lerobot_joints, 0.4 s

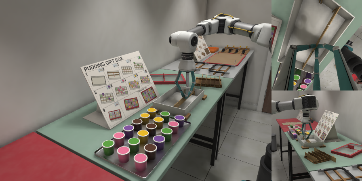R joints 110 40 -104 112 -84 81 75, 461 -85 50, -1 0 -100, -100 8 1, 0, tips 0 -9 198, 2 2 198, -6 3 198. Torso joints 234. Base. Camera 157 882 482, 50 -78 -37, -85 -52 -4
{"j1.pos": 109.9, "j2.pos": 39.7, "j3.pos": -103.8, "j4.pos": 111.8, "j5.pos": -83.9, "j6.pos": 81.3, "j7.pos": 75.0, "grip.pos": 0, "thumb_x.pos": 0.0, "thumb_y.pos": -8.7, "thumb_z.pos": 198.0, "index_x.pos": 2.2, "index_y.pos": 1.6, "index_z.pos": 198.5, "middle_x.pos": -5.7, "middle_y.pos": 2.7, "middle_z.pos": 198.3, "t1.pos": 234.4, "forward.pos": 0.0, "left.pos": 0.0, "turn_left.pos": 0.0}

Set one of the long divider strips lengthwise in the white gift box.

{"j1.pos": 109.2, "j2.pos": 39.6, "j3.pos": -105.3, "j4.pos": 111.9, "j5.pos": -85.3, "j6.pos": 79.4, "j7.pos": 75.3, "grip.pos": 4, "thumb_x.pos": 0.0, "thumb_y.pos": 2.0, "thumb_z.pos": 194.4, "index_x.pos": -12.1, "index_y.pos": -7.1, "index_z.pos": 191.3, "middle_x.pos": 10.0, "middle_y.pos": -5.4, "middle_z.pos": 191.4, "t1.pos": 231.4, "forward.pos": 0.0, "left.pos": 0.0, "turn_left.pos": 0.0}
